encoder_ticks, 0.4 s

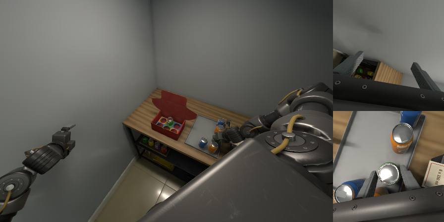R joints 56 83 -125 108 5 -37 -63, 312 -588 90, 42 -24 -87, -48 -88 1, 52. L joints 28 29 -29 109 -32 -61 -49, 647 213 291, 82 -14 -55, 43 -46 77, 110. Torso joints 917. Base. Head -31 46. Camera 119 -42 814, 60 -36 -72, -51 -86 0
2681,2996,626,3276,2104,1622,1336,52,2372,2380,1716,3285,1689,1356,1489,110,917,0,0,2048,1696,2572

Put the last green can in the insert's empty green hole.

2736,3076,685,3364,1981,1603,1342,46,2371,2381,1716,3286,1689,1357,1490,110,918,0,0,2048,1697,2572
